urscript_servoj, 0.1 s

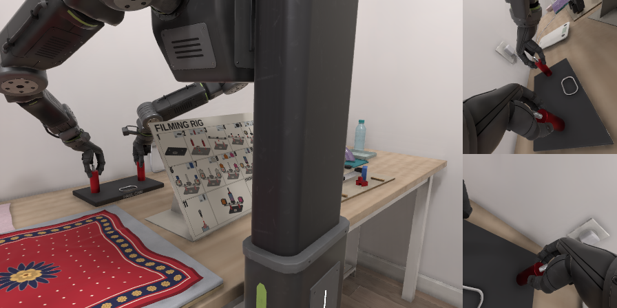R joints 63 23 -98 74 28 -62 93, 594 -106 83, 0 1 -100, 96 -28 0, 21, tips 15 24 105, 20 57 105, 6 58 106, -8 35 47, -18 35 43. L joints 65 20 -96 55 105 -36 -46, 590 61 84, -1 3 -100, -40 91 3, 21, tips 15 -21 105, 21 -54 105, 5 -55 105, -8 -34 48, -18 -35 43. Torso joints 841. Base. Camera -361 460 356, 66 -72 -22, -74 -67 1
servoj([1.1054, 0.3928, -1.7107, 1.3002, 0.4971, -1.0795, 1.6219]) # right
rq_move(189) # right
set_thumb([0.015, 0.024, 0.105]) # right
set_index([0.020, 0.057, 0.105]) # right
set_middle([0.006, 0.058, 0.106]) # right
set_ring([-0.008, 0.035, 0.047]) # right
set_little([-0.018, 0.035, 0.043]) # right
servoj([1.1350, 0.3540, -1.6713, 0.9536, 1.8394, -0.6275, -0.8073]) # left
rq_move(188) # left
set_thumb([0.015, -0.021, 0.105]) # left
set_index([0.021, -0.054, 0.105]) # left
set_middle([0.005, -0.055, 0.105]) # left
set_ring([-0.008, -0.034, 0.048]) # left
set_little([-0.018, -0.035, 0.043]) # left
set_torso([0.841])
set_base([0.000, 0.000, 0.0000])

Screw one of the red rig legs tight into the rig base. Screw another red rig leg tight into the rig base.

servoj([1.0814, 0.3282, -1.6668, 1.2452, 0.4950, -1.2426, 1.7601]) # right
rq_move(193) # right
set_thumb([0.014, 0.024, 0.105]) # right
set_index([0.020, 0.056, 0.105]) # right
set_ring([-0.008, 0.035, 0.048]) # right
set_little([-0.018, 0.034, 0.044]) # right
servoj([1.0910, 0.2853, -1.5389, 0.7759, 1.9630, -0.8205, -1.2070]) # left
rq_move(196) # left
set_thumb([0.014, -0.022, 0.105]) # left
set_index([0.021, -0.053, 0.105]) # left
set_middle([0.005, -0.056, 0.105]) # left
set_little([-0.017, -0.034, 0.043]) # left
set_base([0.000, 0.000, 0.0001])
